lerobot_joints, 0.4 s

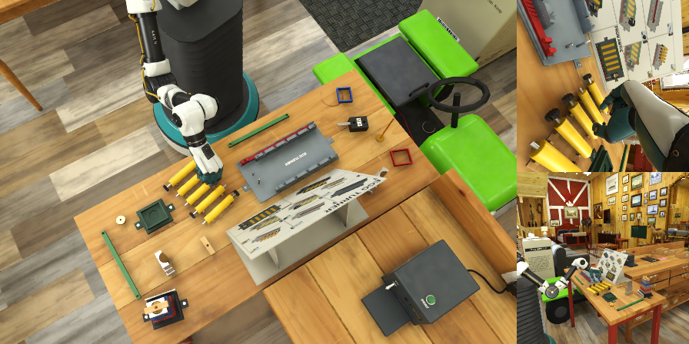R joints 36 22 100 7 -87 -22, 582 -417 73, 10 -46 -88, 98 19 2, 16, tips 15 25 124, 15 69 125, 6 43 74, -10 40 66, -21 39 59. Torso joints 272. Base. Camera 996 -631 1315, -24 26 -93, 68 73 3
{"j1.pos": 36.4, "j2.pos": 22.5, "j3.pos": 100.4, "j4.pos": 7.2, "j5.pos": -87.4, "j6.pos": -21.8, "grip.pos": 16, "thumb_x.pos": 14.8, "thumb_y.pos": 25.4, "thumb_z.pos": 124.1, "index_x.pos": 15.5, "index_y.pos": 69.1, "index_z.pos": 125.2, "middle_x.pos": 6.0, "middle_y.pos": 42.9, "middle_z.pos": 74.0, "ring_x.pos": -9.9, "ring_y.pos": 40.0, "ring_z.pos": 65.8, "little_x.pos": -21.4, "little_y.pos": 39.3, "little_z.pos": 59.2, "t1.pos": 271.9, "forward.pos": 0.0, "left.pos": 0.0, "turn_left.pos": 0.0}

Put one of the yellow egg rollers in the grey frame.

{"j1.pos": 37.1, "j2.pos": 19.7, "j3.pos": 94.1, "j4.pos": -3.2, "j5.pos": -84.5, "j6.pos": -17.4, "grip.pos": 17, "thumb_x.pos": 15.0, "thumb_y.pos": 25.9, "thumb_z.pos": 124.1, "index_x.pos": 15.4, "index_y.pos": 68.7, "index_z.pos": 125.1, "middle_x.pos": 5.8, "middle_y.pos": 43.3, "middle_z.pos": 73.7, "ring_x.pos": -9.9, "ring_y.pos": 39.9, "ring_z.pos": 65.7, "little_x.pos": -21.1, "little_y.pos": 39.2, "little_z.pos": 59.2, "t1.pos": 271.9, "forward.pos": -0.1, "left.pos": 0.1, "turn_left.pos": 0.0}
